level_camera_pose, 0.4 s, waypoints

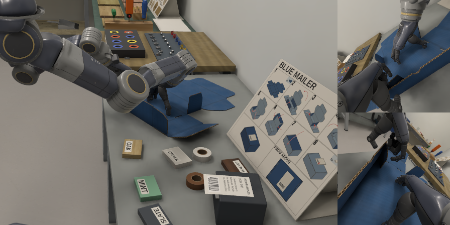R 4 639 1300, 0 100 2, -54 -1 84, 96, tips 13 -18 119, 21 111 120, 4 114 120, -12 114 117, -28 111 97. L -133 597 1316, 1 100 0, -76 1 -65, 35, tips 15 -12 110, 15 -81 112, 7 -43 72, -10 -41 64, -22 -40 58. Base. Camera 649, 3 45 89, 100 -7 0
R501660575500600502446499584096t500500500i500500500m500500500r500500500l500500500 L467649579501600500424501435035t500500500i500500500m500500500r500500500l500500500 B500500500

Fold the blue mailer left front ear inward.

R501662575500600500446500584096t501509503i500495502m500497502 L465648583500600500424500434036t499501501i500499500m499499510r500501502l501501501
